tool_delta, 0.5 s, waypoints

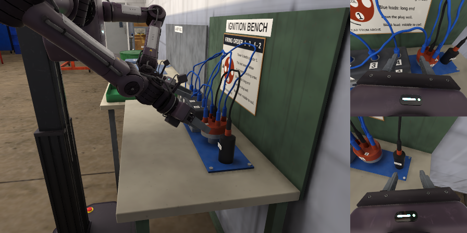R 80 309 687, 74 64 20, 42 -20 -89, 60. L 60 297 1024, 92 39 -6, -7 0 -100, 60. Base. Camera 487, 0 37 93, 100 0 0

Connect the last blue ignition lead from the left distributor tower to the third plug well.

R500500500 L502466479507501497500 B500500500
